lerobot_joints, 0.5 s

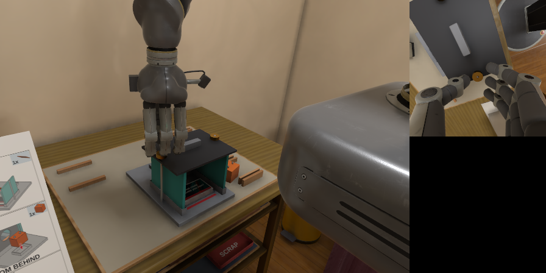R joints 17 41 31 119 -51 36 -123, 515 77 196, 0 0 -100, -93 37 0, 29, tips 0 -27 175, 30 24 178, 0 25 178, -30 25 178. Torso joints 976. Base. Camera 19 363 504, 69 -57 -45, -61 -79 7
{"j1.pos": 17.2, "j2.pos": 40.7, "j3.pos": 31.4, "j4.pos": 119.0, "j5.pos": -50.5, "j6.pos": 36.4, "j7.pos": -123.1, "grip.pos": 19, "thumb_x.pos": 0.0, "thumb_y.pos": -27.2, "thumb_z.pos": 175.3, "index_x.pos": 30.3, "index_y.pos": 24.3, "index_z.pos": 177.6, "middle_x.pos": 0.0, "middle_y.pos": 25.0, "middle_z.pos": 178.1, "ring_x.pos": -30.3, "ring_y.pos": 24.5, "ring_z.pos": 177.7, "t1.pos": 976.3, "forward.pos": 0.0, "left.pos": 0.0, "turn_left.pos": 0.0}

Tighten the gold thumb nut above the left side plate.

{"j1.pos": 16.6, "j2.pos": 42.9, "j3.pos": 30.1, "j4.pos": 118.6, "j5.pos": -51.7, "j6.pos": 34.2, "j7.pos": -122.6, "grip.pos": 19, "thumb_x.pos": 0.0, "thumb_y.pos": -27.3, "thumb_z.pos": 175.2, "index_x.pos": 30.3, "index_y.pos": 24.4, "index_z.pos": 177.6, "middle_x.pos": 0.0, "middle_y.pos": 25.3, "middle_z.pos": 178.0, "ring_x.pos": -30.3, "ring_y.pos": 24.6, "ring_z.pos": 177.7, "t1.pos": 976.3, "forward.pos": -0.2, "left.pos": 0.0, "turn_left.pos": 0.0}
